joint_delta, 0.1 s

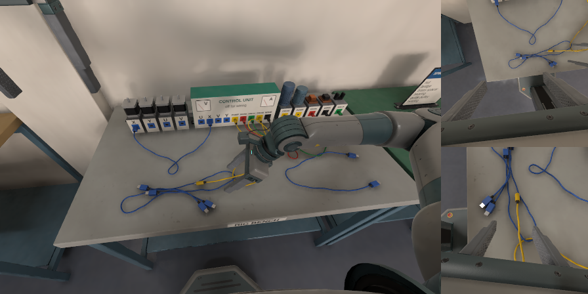R joints 74 49 -88 138 -112 62 15, 442 -78 71, 12 48 -87, 97 -25 0, 80. L joints 140 48 -107 113 128 -98 62, 456 257 423, 0 0 -100, 0 -100 0, 128. Torso joints 729. Base. Camera 133 -9 591, 65 -8 -75, -12 -99 0

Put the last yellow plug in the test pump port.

R491451507503451529595500 L500500500501500501501500 B500500500
